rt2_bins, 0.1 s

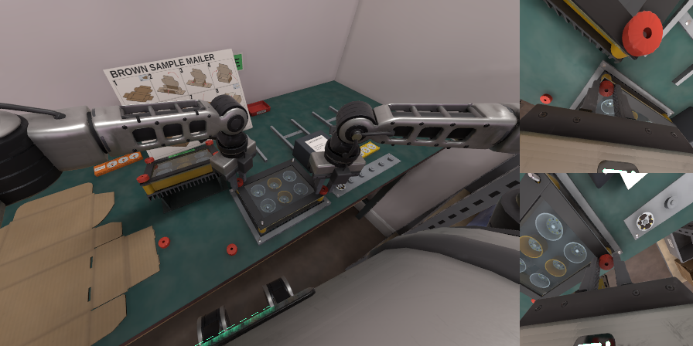R 298 -298 70, 0 0 -100, -29 -96 0, 25. L 412 -89 70, 0 0 -100, 49 -87 0, 25. Base. Head -23 50. Camera 111 -30 463, 59 -25 -77, -39 -92 0

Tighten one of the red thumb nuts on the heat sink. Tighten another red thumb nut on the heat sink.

0 128 128 128 128 128 83 211 128 128 128 128 128 82 211 128 128 128 128 128
